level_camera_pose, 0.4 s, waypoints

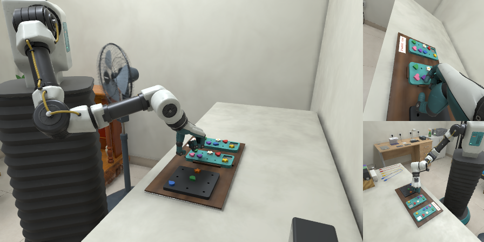R 26 401 801, 0 100 0, 77 0 64, 16, tips 17 26 106, 17 69 108, 6 44 74, -10 40 66, -21 39 59. Base. Camera 452, 0 33 94, 100 0 0
R507600450500600500577500564016t500500500i500500500m500500500r500500500l500500500 B500500500

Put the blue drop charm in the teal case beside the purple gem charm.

R496601422500600500539500592011t500503499i500497499m500500499l501500499
